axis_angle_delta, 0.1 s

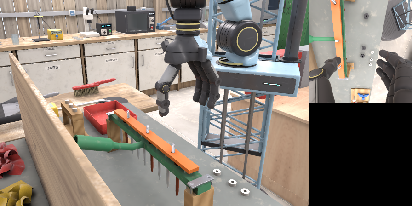R 549 -57 233, 0 1 -100, -82 57 0, 106, tips 0 -70 177, 30 61 178, 0 59 178, -30 61 178. Camera 1210 144 495, -85 -38 -36, -40 92 -1

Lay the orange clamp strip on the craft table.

position: 1.8 -3.4 -0.1; rotation: -0.86 -0.44 -0.25 0.3; gripper: 8.8; thumb: 0.0 0.9 -0.1; index: 0.0 -1.1 0.0; middle: 0.0 -1.1 0.0; ring: 0.0 -1.0 0.0
